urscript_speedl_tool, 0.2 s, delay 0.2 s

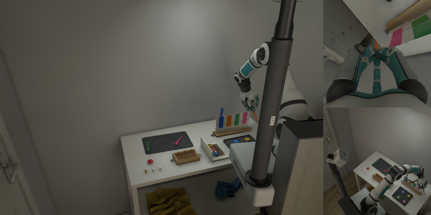R 548 776 1426, 38 92 7, -21 1 98, 10, tips 0 -15 145, 8 -3 143, 8 10 144, -7 10 144, -9 -3 143. Base. Camera 1733, -2 46 89, 100 4 0

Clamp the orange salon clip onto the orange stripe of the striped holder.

speedl(in_tool([0.000, 0.002, 0.001, 0.00, 0.00, 0.00]), a=5)
rq_move(255)
set_thumb([0.000, 0.005, 0.000])
set_index([0.000, 0.000, 0.000])
set_middle([0.001, 0.004, 0.005])
set_ring([-0.005, 0.000, 0.005])
set_little([0.000, 0.000, 0.000])
set_base([0.000, 0.000, 0.00])
